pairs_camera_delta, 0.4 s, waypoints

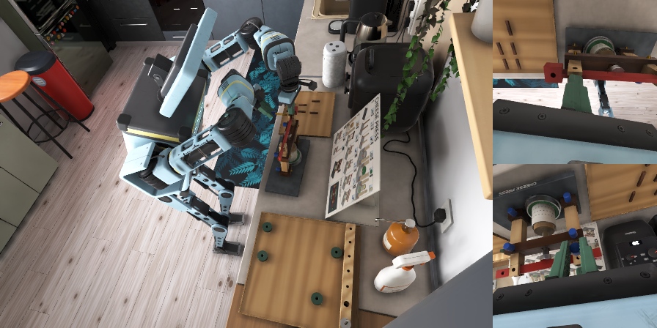R 101 -213 1277, 74 52 42, 28 -81 51, 16. L 179 -212 1223, 17 57 81, -44 77 -45, 0. Base. Camera 2028, -17 -56 -81

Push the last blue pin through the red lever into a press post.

R: position x=+12 y=+8 z=-5 rotation rx=+0.0 ry=-0.1 rz=+0.0 grip=-16 | L: position x=+3 y=+8 z=+11
